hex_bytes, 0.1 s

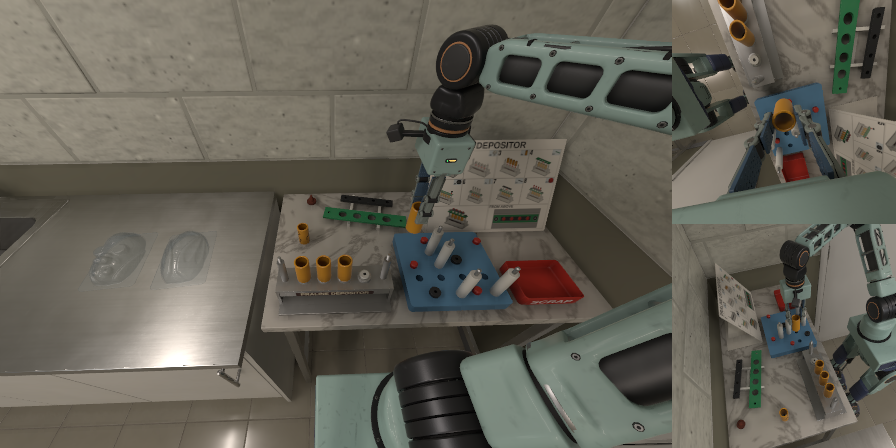R 184 372 389, 1 100 1, -3 -1 100, 35. Base. Camera 647, 0 74 68, 100 0 0

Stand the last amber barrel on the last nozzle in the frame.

91277E814800800800CDB800800800
